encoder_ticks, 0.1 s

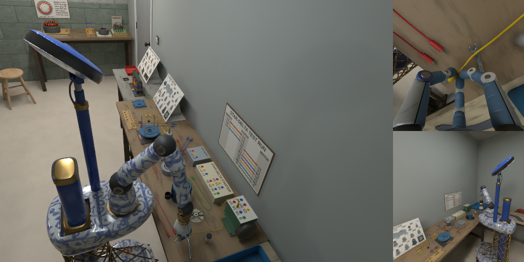R joints 24 31 -19 132 26 21 5, 313 -219 54, -1 0 -100, 35 -94 0, 5, tips 0 -14 144, 7 7 143, -5 6 142. Torso joints 585. Base. Camera -32 -887 1302, 37 72 -59, 92 -38 11
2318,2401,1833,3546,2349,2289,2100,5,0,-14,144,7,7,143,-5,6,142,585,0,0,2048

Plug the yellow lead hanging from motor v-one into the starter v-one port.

2251,2354,1769,3546,2307,2337,2161,0,0,2,136,-8,-5,131,7,-5,132,585,0,0,2048
